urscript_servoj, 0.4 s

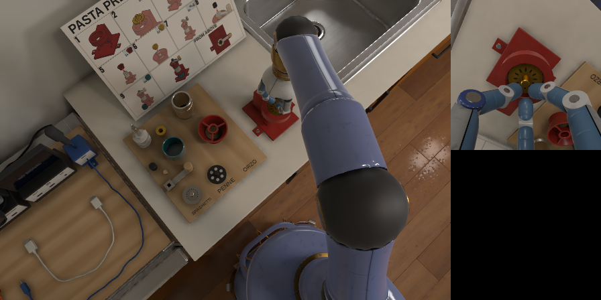R joints 0 22 -28 97 11 63 -131, 482 -169 1023, 1 -1 -100, -17 98 -1, 10, tips 0 -14 146, 11 6 146, -11 6 146. Torso joints 524. Base. Camera 258 127 1759, 26 -15 -96, -59 -81 -3
servoj([-0.0059, 0.3780, -0.4864, 1.6993, 0.1883, 1.1016, -2.2807])
rq_move(238)
set_thumb([0.000, -0.014, 0.146])
set_index([0.011, 0.006, 0.146])
set_middle([-0.011, 0.006, 0.146])
set_torso([0.524])
set_base([0.000, 0.000, 0.0000])

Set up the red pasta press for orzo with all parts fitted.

servoj([-0.0989, 0.4575, -0.4341, 1.5261, 0.1944, 1.1958, -2.1127])
rq_move(161)
set_thumb([0.000, -0.037, 0.146])
set_index([0.031, 0.018, 0.146])
set_middle([-0.032, 0.018, 0.146])
set_base([0.000, 0.000, 0.0001])
